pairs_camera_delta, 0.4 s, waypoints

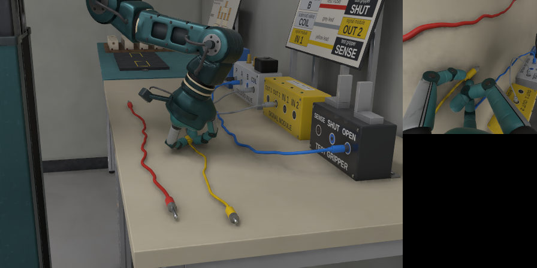R -26 6 1035, -6 53 85, 67 -61 42, 21, tips 0 -17 145, -19 -11 99, -15 9 152. Base. Camera 1145, 1 -96 -29

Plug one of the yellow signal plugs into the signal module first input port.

position x=-1 y=+2 z=+1 rotation rx=+0.0 ry=-0.1 rz=+0.4 grip=-21 thumb thumb_x=+0 thumb_y=+16 thumb_z=-1 index index_x=+0 index_y=+0 index_z=+0 middle middle_x=+11 middle_y=-6 middle_z=-6 | base forward=+0 left=+0 turn_left=+0.0
